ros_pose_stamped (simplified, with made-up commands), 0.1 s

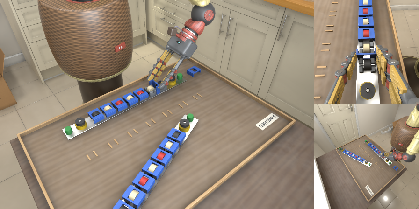R 476 -77 53, -18 -69 -71, -97 24 2, 44. Base. Camera 940 -641 599, -48 57 -67, 78 63 -2
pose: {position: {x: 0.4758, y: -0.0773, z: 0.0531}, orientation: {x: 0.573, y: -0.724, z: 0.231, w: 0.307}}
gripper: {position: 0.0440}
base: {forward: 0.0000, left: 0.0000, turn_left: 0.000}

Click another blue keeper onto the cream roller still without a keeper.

pose: {position: {x: 0.4761, y: -0.0781, z: 0.0565}, orientation: {x: 0.573, y: -0.724, z: 0.232, w: 0.306}}
gripper: {position: 0.0348}
base: {forward: 0.0001, left: 0.0000, turn_left: 0.000}
